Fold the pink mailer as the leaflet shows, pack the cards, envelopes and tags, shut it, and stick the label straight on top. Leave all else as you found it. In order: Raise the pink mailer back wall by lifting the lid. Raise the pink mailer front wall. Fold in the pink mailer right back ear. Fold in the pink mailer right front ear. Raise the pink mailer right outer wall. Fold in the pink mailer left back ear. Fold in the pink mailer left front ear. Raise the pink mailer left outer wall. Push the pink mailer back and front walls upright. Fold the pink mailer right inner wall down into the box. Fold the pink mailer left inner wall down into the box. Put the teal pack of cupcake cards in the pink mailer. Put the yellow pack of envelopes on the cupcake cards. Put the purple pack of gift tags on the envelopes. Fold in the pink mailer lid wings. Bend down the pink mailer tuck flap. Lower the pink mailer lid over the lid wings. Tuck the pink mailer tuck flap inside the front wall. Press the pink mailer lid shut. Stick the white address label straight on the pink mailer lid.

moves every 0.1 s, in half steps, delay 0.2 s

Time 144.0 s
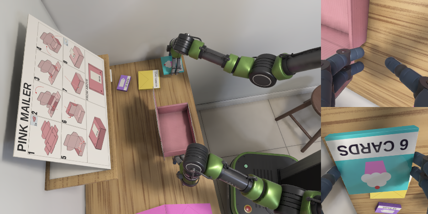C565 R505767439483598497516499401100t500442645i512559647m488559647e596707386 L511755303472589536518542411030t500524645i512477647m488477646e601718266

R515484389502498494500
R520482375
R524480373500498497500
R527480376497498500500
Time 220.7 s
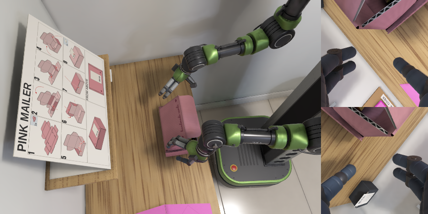C565 R497746386438569461475436427054t500464646i512534646m488535647e609695424 L507746318430569519545563437054t500537646i512466646m488465646e625696317

hold
hold
R502500501
hold
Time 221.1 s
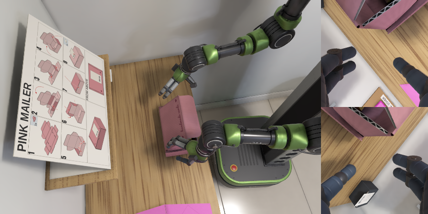C565 R497746386438569462475436427054t500464646i512534646m488535647e609695423 L507746317430569519546563437054t500537646i512466646m488465646e625696317

R502500501
hold
hold
R511468506494510501500t500505499i500496500m500496500 L497490500508488496500t500503499i500496500m500497500
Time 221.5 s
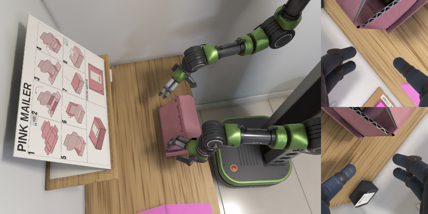C565 R497746386438569462475436427054t500464646i512534646m488535647e609695423 L507746317430569519546563437054t500537646i512466646m488465646e625696317

R519438511488522503500t500508499i500494500m500493500 L492482501514474491500
R527410517482532504500t500509498m500494499 L489474502520462487500
R529404519481534506500t500503500i500498500m500497500 L488470503523458485500t500501500
R522428514485526504500t500504500i500496500m500495500 L485470504523456485500
R514456508t500503501i500496501 L482474504523454485500
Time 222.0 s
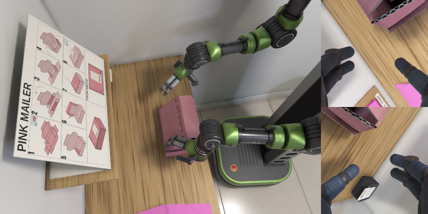C565 R499737388433566465468432434041t500471645i512529646m488529646e613696425 L506744317431571515556565448060t500539645i512462646m488463646e620696317

Rm500495500 L476478505523454485500
Rt500505499i500496499m500496499 L472480504522454487500
Rt500515495i500488497m500488497 L468484506521454485500
Rt500500501i500499500m500499500 L468486506520452487500
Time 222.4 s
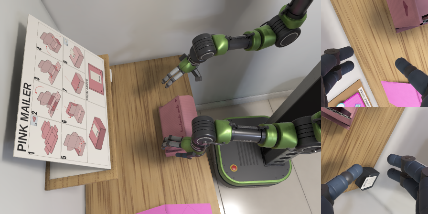C565 R501730389430563467463428441034t500474645i512526647m488525646e615696426 L503740318434575508571565472060t500539645i512462646m488463646e612695317

Rt500497501i500501501m500502501 L467490508520452487500
L467492511520452487500
L469496512520452487500
L472498514518452486500
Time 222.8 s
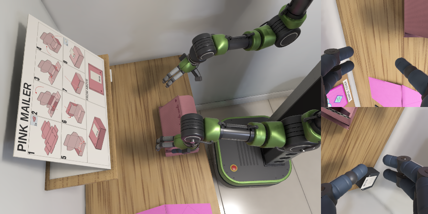C565 R501730389430563467463428441028t500477645i512522646m488522646e615696426 L498738319439579499579561498060t500539645i512462646m488463646e603693318

Rt500499500 L477498518516452485500
L479500522517452483500
L484500525517452483500
L489502529517452483500
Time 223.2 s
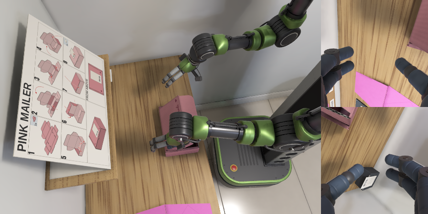C565 R501730389430563467463428441032t500475645i512523647m488524647e615696426 L493738321446584492581554524060t500539645i512462646m488463646e594691318

L493502530516454482500
L495502534516454482500
L497504535516454482500
L495504536517452483500
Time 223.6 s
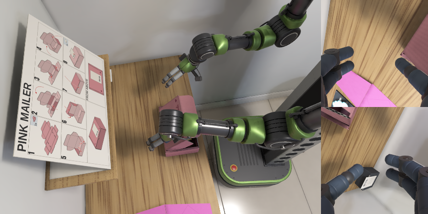C565 R501730389430563467463428441032t500475645i512523647m488524647e615696426 L491739325457589487576544548060t500539645i512462646m488463646e588688319

L494506538517452483500
L491506538516452485500
L490508540516452485500
L489508539516452485500
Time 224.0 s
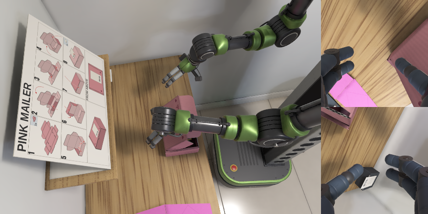C565 R501730389430563467463428441032t500475645i512523647m488524647e615696426 L491740330469594486564532570060t500539645i512462646m488463646e582686320

L489508539518450486500
L487508540518450486500
L487508540518450486500
L487506540518452486500
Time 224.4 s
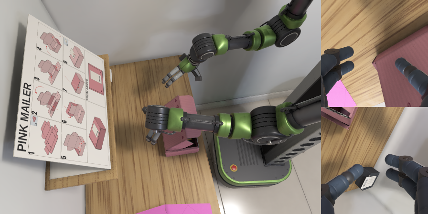C565 R501730389430563467463428441032t500475645i512523647m488524647e615696426 L489742337480597487546521586060t500539645i512462646m488463646e578683321

L487506540518452486500
L487506540518452486500
L486506542518452486500
L487504540516456485500
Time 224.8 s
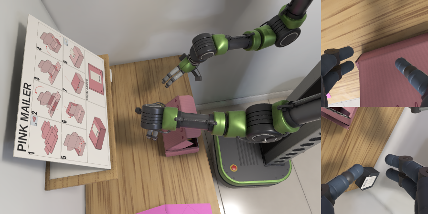C565 R501730389430563467463428441032t500475645i512523647m488524647e615696426 L487743343491599492523510597060t500539645i512462646m488463646e574681322

L492502531513468490500
hold
L502500507504492498500
L502498501
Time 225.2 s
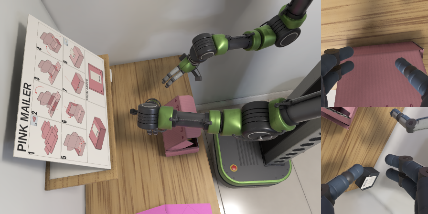C565 R501730389430563467463428441032t500475645i512523647m488524647e615696426 L485744349500600499502501600060t500539645i512462646m488463646e571679323

hold
hold
hold
hold
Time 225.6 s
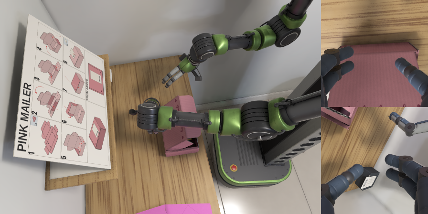C565 R501730389430563467463428441032t500475645i512523647m488524647e615696426 L485744349500600500500500600060t500539645i512462646m488463646e571679323

R503504500 L503502500
R503516500e498518499 L503516500e497514500
R503534500e498536499 L503534500e497532500
R503554500e498552499 L503554500e494548501
R500566500e498558499 L502564501e494554501
R500566500e498558499 L502564501e494556501
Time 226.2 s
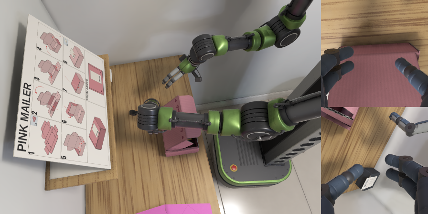C565 R501733389430563467463428441032t500475645i512523647m488524647e615700426 L485747349500600500500500600060t500539645i512462646m488463646e571682323

R502562501e498558499 L502560501e494556501
R503548500e496558499 L503548500e497556500
R503532500e496546499 L503532500e497544500
R503514500
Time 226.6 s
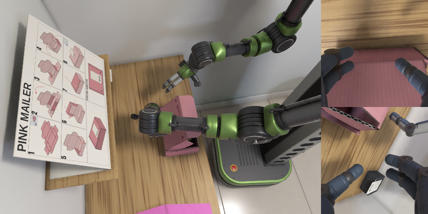C565 R501744389430563467463428441032t500475645i512523647m488524647e615709426 L485757349500600500500500600060t500539645i512462646m488463646e571691323

hold
hold
hold
R514458501496514502500 L503500500
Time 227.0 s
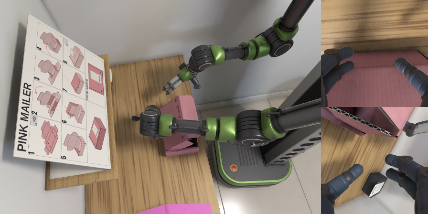C565 R501746389429563467463428441032t500475645i512523647m488524647e615712426 L485760349500600500500500600060t500539645i512462646m488463646e571695323

R528420499490526503500 L503500500
R548392486482536507500 L503500500498498499500
R565392466477540508500
R575410439475540507500
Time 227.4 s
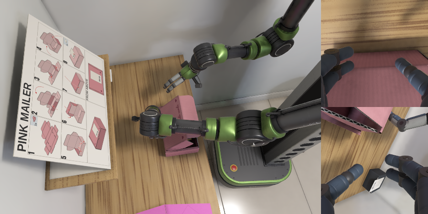C565 R504737389426561472459425448032t500475645i512523647m488524647e616712426 L485760349500600500500500600060t500539645i512462646m488463646e571695323

R577432415476540502500
R571466394476540495500
R563494378475538487500
R561518371474534478500
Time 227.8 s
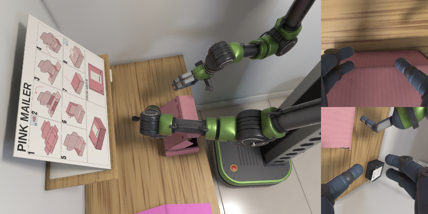C565 R515726378419556482451419467032t500475645i512523647m488524647e618712426 L485760349501600500499500600060t500539645i512462646m488463646e571695323

R559526377473530475500
R548524411481522479500 L503498500
R531514448
hold
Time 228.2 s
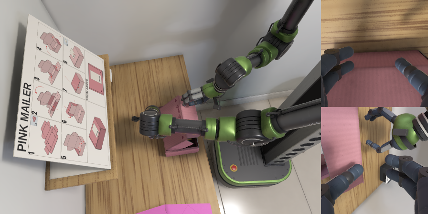C565 R523729359423562488439422487032t500475645i512523647m488524647e613712420 L485760349501600500499500600060t500539645i512462646m488463646e571695323

hold
hold
hold
R500516500 L504520501
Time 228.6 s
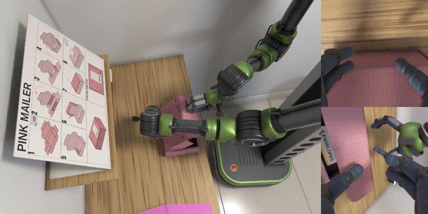C565 R525730357425565488436424490032t500475645i512523647m488524647e612712419 L485760349501600500499500600060t500539645i512462646m488463646e571695323

R500532500 L509542502
R504546501500500503500 L512560501
R510552503499500504500 L513566502
R518552503498500509500 L513562502
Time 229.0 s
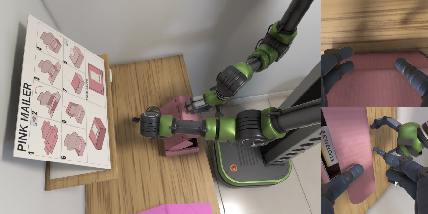C565 R525733357424565488436424490032t500475645i512523647m488524647e613712420 L486765349501600500499500600060t500539645i512462646m488463646e571695323

R524552505497500510500 L513556502
R522552504498500513500 L515540503
R519554504498500513500 L515524503
R508556503497500520500t500499501 L512512501
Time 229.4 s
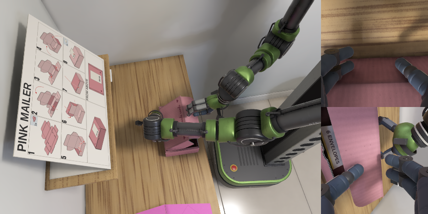C565 R527741357421561488440420491031t500476645i512523647m488524647e617712425 L488774349501600500499500600060t500539645i512462646m488463646e570694323

R499554502495500526500
R488548499495500524500
R481540496497498518500t500498501
R478534496498498506500
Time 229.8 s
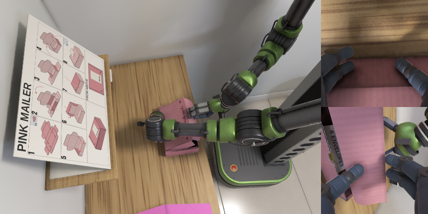C565 R527749357415551487449414492031t500476645i512523647m488524647e621712429 L489776350501600500499500600060t500539645i512462646m488463646e571695323

R478532496501498496500
R482532497502500487500
R488530499503500482500
R496528499504500478500t500499500
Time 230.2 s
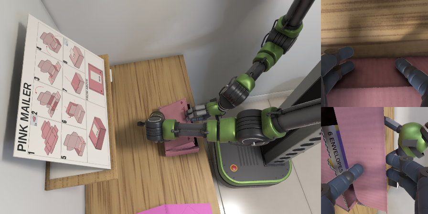C565 R524754357415551487450414492032t500475646i512524647m488524647e620712428 L489776350501600500499500600060t500539645i512462646m488463646e571695323

R500524500504500478500
R504522501503500480500 Lt500499500
R509518502503500480500
R513512502505500474500
